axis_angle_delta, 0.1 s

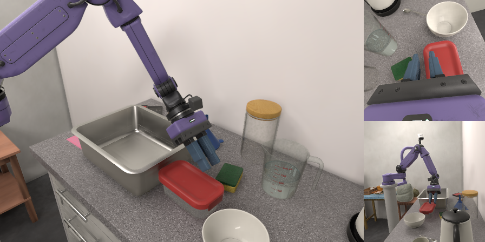R 543 -43 108, 29 -67 -69, -92 -39 -1, 24. Camera 290 -514 513, 32 82 -48, 94 -35 1

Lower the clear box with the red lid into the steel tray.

position: 0.1 -0.2 -1.6
